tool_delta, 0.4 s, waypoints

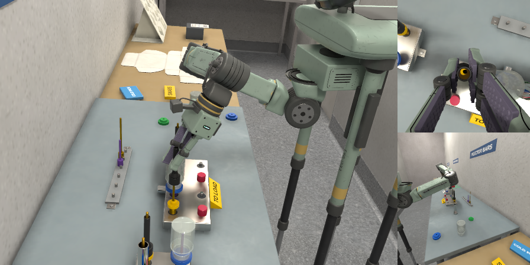R -18 534 845, -45 88 -14, -31 0 95, 12. Base. Camera 715, 3 47 88, 100 -7 0

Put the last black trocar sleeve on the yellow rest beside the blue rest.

R475500549500500501497
